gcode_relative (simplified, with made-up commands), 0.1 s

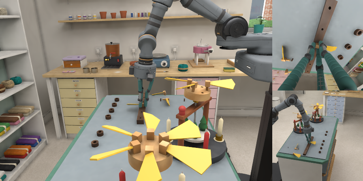R 600 51 868, 10 -1 -100, 49 87 4, 16. Base. Camera 526 959 1256, 11 -94 -33, -99 -10 -4

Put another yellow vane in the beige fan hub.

G91 G1 X-0.4 Y0.2 Z4.9 A0.0 B0.0 C0.0 S0.3
